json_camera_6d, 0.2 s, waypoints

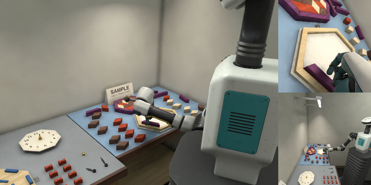R 55 164 1342, 7 94 33, 25 -34 91, 28, tips 16 17 107, 16 76 108, 6 44 74, -10 41 63, -21 39 57. Base. Camera 730, 2 -92 -39
{"arm": {"position": [0.055, 0.164, 1.342], "rotation": [-0.965, -0.021, 0.260, 0.251, -0.341, 0.906], "gripper": 0.028, "thumb": [0.016, 0.017, 0.107], "index": [0.016, 0.076, 0.108], "middle": [0.006, 0.044, 0.074], "ring": [-0.010, 0.041, 0.063], "little": [-0.021, 0.039, 0.057]}, "base": [0.000, 0.000, 0.000]}

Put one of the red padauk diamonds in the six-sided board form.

{"arm": {"position": [0.015, 0.196, 1.263], "rotation": [-0.998, 0.022, -0.062, -0.066, -0.389, 0.919], "gripper": 0.029, "thumb": [0.016, 0.016, 0.107], "index": [0.016, 0.076, 0.108], "middle": [0.006, 0.044, 0.074], "ring": [-0.010, 0.041, 0.065], "little": [-0.022, 0.039, 0.059]}, "base": [0.000, 0.001, -0.001]}
